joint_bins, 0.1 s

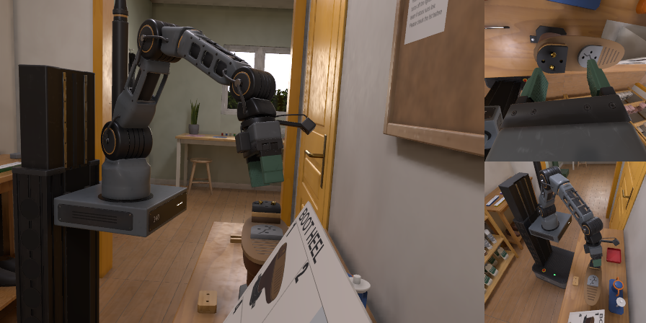R joints 31 25 90 -4 47 -58, 521 -287 250, 24 -20 -95, 45 -84 29, 68. Torso joints 505. Base. Camera 637 -1035 390, -21 97 -14, 97 22 5

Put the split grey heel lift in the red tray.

131 129 129 141 127 147 184 128 128 128 128
